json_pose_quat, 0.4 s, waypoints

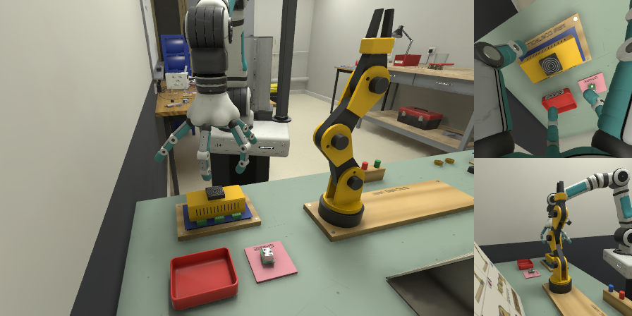R 527 32 954, -1 0 -100, 84 54 -1, 107, tips 0 -66 147, 112 -37 129, 35 48 147, -35 48 147, -112 -37 129. Base. Camera 983 153 1188, -89 -14 -44, -15 99 -1
{"arm": {"position": [0.527, 0.032, 0.954], "rotation": [0.002, -0.477, -0.879, 0.002], "gripper": 0.107, "thumb": [0.000, -0.066, 0.147], "index": [0.112, -0.037, 0.129], "middle": [0.035, 0.048, 0.147], "ring": [-0.035, 0.048, 0.147], "little": [-0.112, -0.037, 0.129]}, "base": [0.000, 0.000, 0.000]}

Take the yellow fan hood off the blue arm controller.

{"arm": {"position": [0.534, 0.031, 0.911], "rotation": [0.002, -0.541, -0.841, 0.003], "gripper": 0.090, "thumb": [0.000, -0.053, 0.147], "middle": [0.031, 0.042, 0.147], "ring": [-0.031, 0.042, 0.147]}}
